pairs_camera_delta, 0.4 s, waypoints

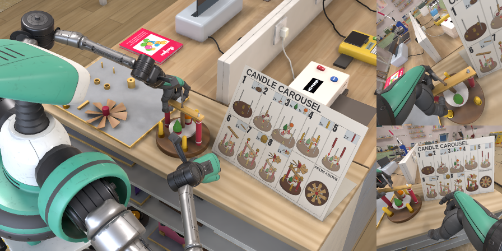R 26 111 1585, -27 13 95, 91 -29 30, 51, tips 15 1 124, 15 92 126, 6 44 74, -10 40 66, -21 39 60. L -35 -59 1762, 9 79 60, -63 51 -58, 29, tips 16 -17 107, 16 -77 108, 6 -44 74, -10 -40 63, -22 -39 58. Base. Camera 1277, -1 -74 -68

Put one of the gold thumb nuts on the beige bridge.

R: grip=-1 thumb thumb_x=+0 thumb_y=+0 thumb_z=+0 index index_x=+0 index_y=+0 index_z=+0 middle middle_x=+0 middle_y=+0 middle_z=+0 ring ring_x=+0 ring_y=-1 ring_z=+0 little little_x=+1 little_y=+0 little_z=+0 | L: position x=-37 y=-29 z=-2 rotation rx=+0.4 ry=-0.8 rz=-0.2 grip=-1 thumb thumb_x=-1 thumb_y=+0 thumb_z=+0 index index_x=+1 index_y=+0 index_z=+0 middle middle_x=+0 middle_y=+0 middle_z=+0 ring ring_x=+0 ring_y=+0 ring_z=+3 little little_x=+0 little_y=+0 little_z=+0 | base forward=+0 left=+0 turn_left=+0.0
